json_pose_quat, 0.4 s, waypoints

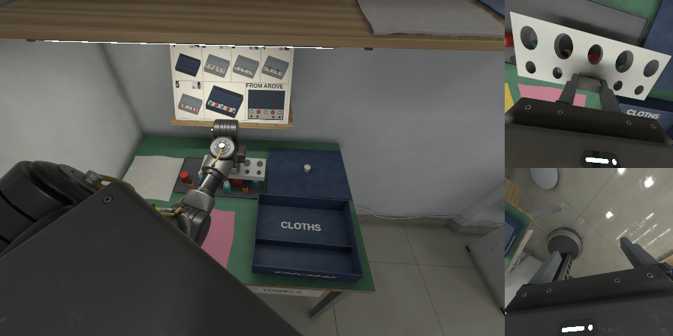R 438 -487 409, 0 0 -100, 0 -100 0, 110. L 519 463 138, 9 6 -99, 54 -84 0, 38. Base. Head 38 50. Camera 111 47 830, 51 40 -77, 61 -79 0
{"right": {"position": [0.438, -0.487, 0.409], "rotation": [0.000, -1.000, 0.000, 0.000], "gripper": 0.110}, "left": {"position": [0.519, 0.463, 0.138], "rotation": [0.015, -0.959, -0.279, -0.053], "gripper": 0.038}, "base": [0.000, 0.000, 0.000], "head": [0.662, 0.873]}

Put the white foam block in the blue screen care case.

{"left": {"position": [0.476, 0.310, 0.138], "rotation": [0.014, -0.959, -0.279, -0.049], "gripper": 0.033}}
